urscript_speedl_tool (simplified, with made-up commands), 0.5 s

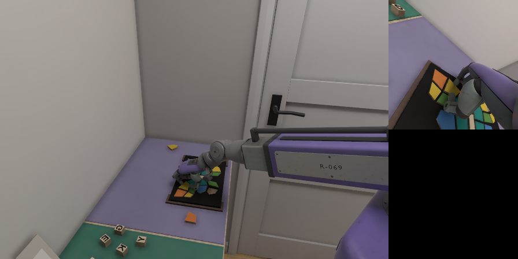R -15 635 735, -5 99 9, -92 -8 38, 5, tips 17 30 104, 18 66 105, 7 33 70, -8 29 65, -17 31 57. Base. Camera 650, 1 47 88, 100 -2 0

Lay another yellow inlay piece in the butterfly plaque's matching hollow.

speedl(in_tool([-0.001, 0.002, -0.006, 0.02, 0.01, 0.00]), a=5)
rq_move(236)
set_thumb([-0.001, -0.015, 0.004])
set_index([-0.002, 0.014, 0.006])
set_middle([0.000, 0.000, 0.002])
set_ring([0.000, -0.001, 0.004])
set_little([-0.002, 0.002, -0.001])
set_base([0.000, 0.000, 0.000])
